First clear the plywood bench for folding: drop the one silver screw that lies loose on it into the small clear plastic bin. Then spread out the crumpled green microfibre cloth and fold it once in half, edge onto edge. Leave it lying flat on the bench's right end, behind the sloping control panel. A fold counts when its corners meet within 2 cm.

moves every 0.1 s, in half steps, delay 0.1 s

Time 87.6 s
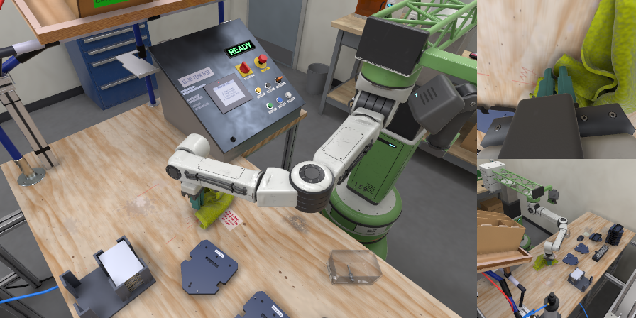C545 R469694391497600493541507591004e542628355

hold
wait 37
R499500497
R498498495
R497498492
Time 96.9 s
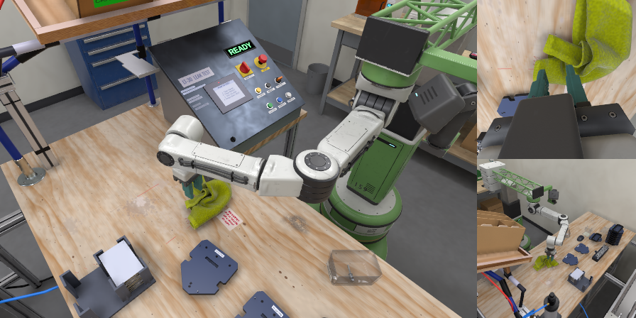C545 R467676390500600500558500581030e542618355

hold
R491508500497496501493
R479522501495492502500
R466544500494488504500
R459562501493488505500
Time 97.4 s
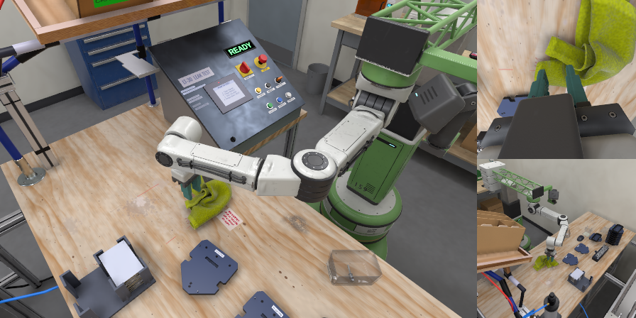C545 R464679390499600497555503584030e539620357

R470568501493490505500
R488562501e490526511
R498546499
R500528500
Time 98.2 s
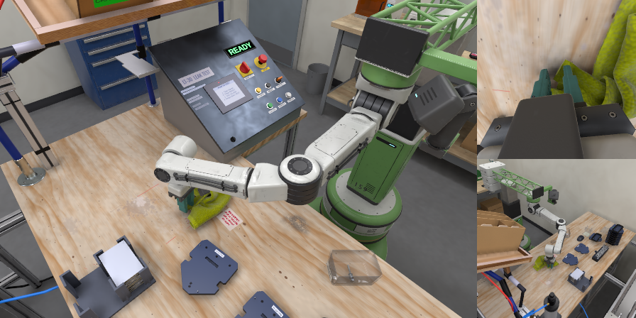C545 R460695390496600494550507586023e537627360

hold
R500500500500500500477
hold
hold
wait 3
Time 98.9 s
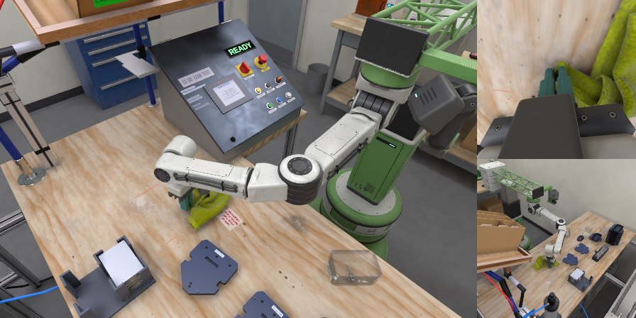C545 R460695390497600494550507586003e537627360

R499500497
R498498495
R495498493
R494496490
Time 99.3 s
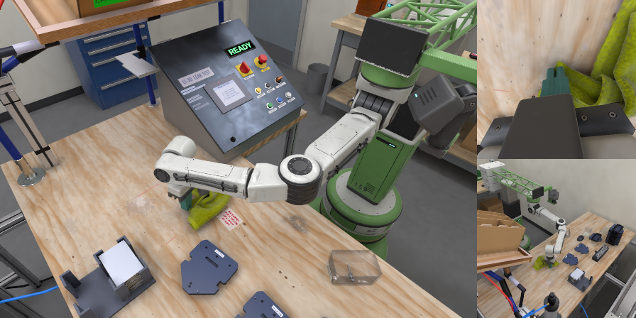C545 R459695390497600494550507586002e537627360

R495494493
hold
R499498497
hold
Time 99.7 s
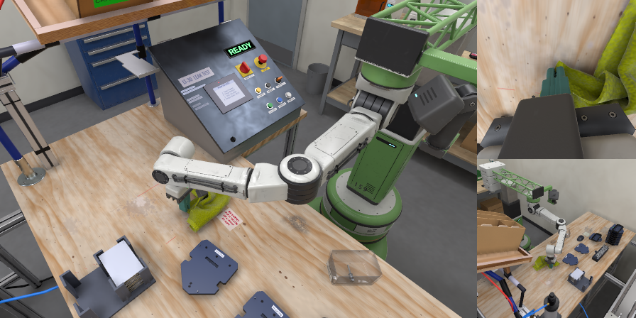C545 R458694388497600494550507586002e536627361

hold
hold
R504486502500504500500
R509468505500510500500
R517438506499518502500
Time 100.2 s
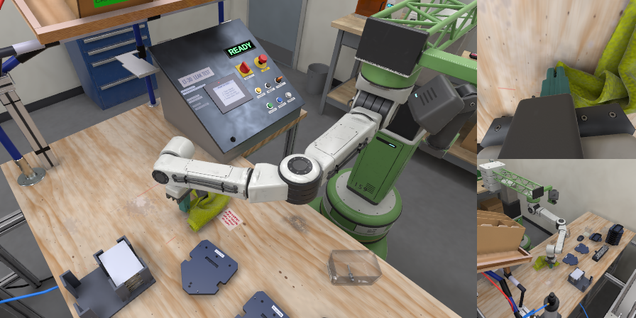C545 R459692388496600494552507585002e537626360

R525412508499524502500e517448480
R534390508499528502500e523434478
R541382512499532502500e527432478
R546382515498534504500e534434477
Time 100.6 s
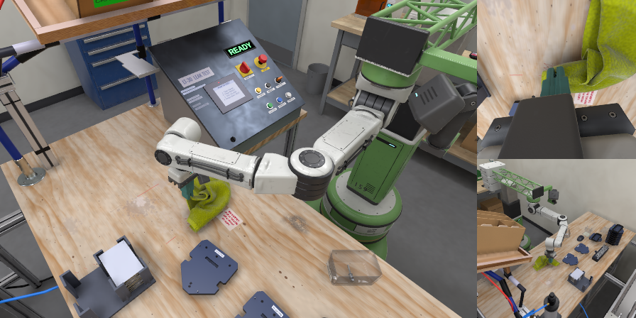C545 R464673390493600494566509575002e543613355

R551380515496534503500
R556384518497534501500
R561386520499534502500
R568388521499532502500e544442484
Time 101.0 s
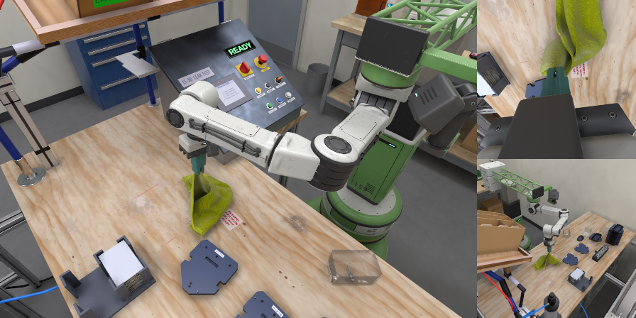C545 R475648393490599494582512556002e550601351

R570390521499532502500e544440489
R574394522499530502500e543446491
R578398524499530502500e542452492
R583402527499528502500e543452495
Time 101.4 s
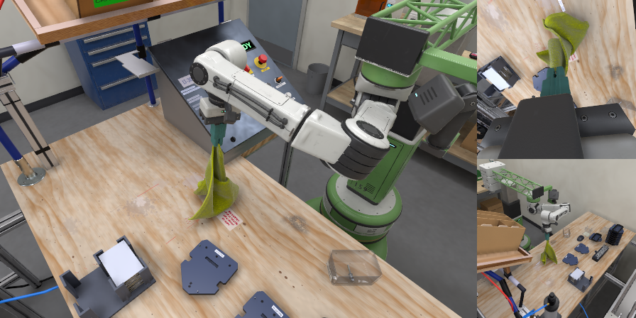C545 R491625398486599496592515536002e560589348

R586404526497526501500
R589408528498524499500
R589412528500524500500
R586420526499522502500e520480501
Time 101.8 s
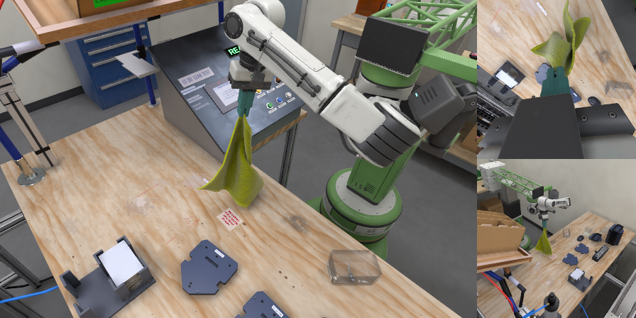C545 R509606404484599497597516518002e568581348

R576430523499520502500e505490503
R553448519500514500500e500492504
R533468510501508498500e495496504
R513484505501504498500
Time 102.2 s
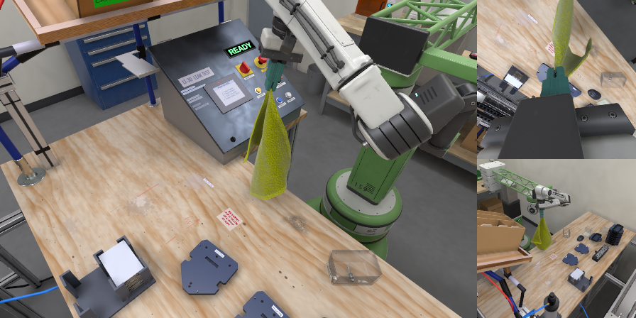C545 R523593408482598498598518506002e569579349

R504494502
hold
hold
hold
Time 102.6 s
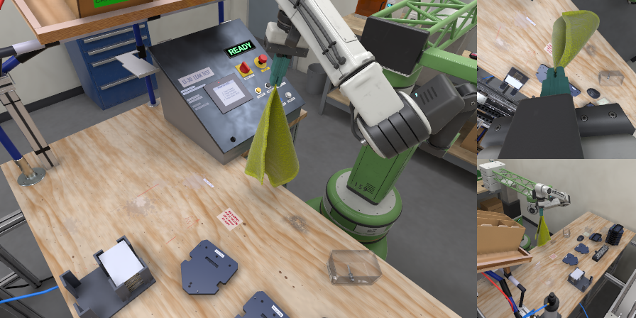C545 R524592408483599499598517505002e569579349

hold
hold
hold
hold
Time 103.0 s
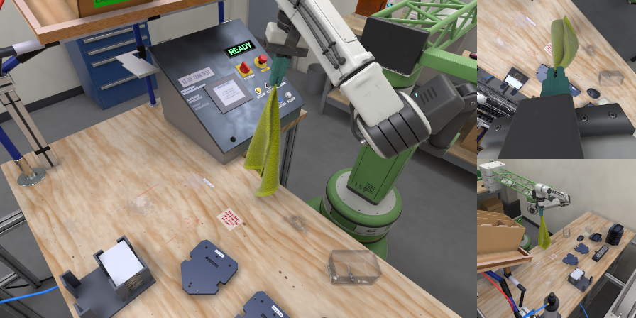C545 R524592408483599499598517505002e569579349

hold
hold
hold
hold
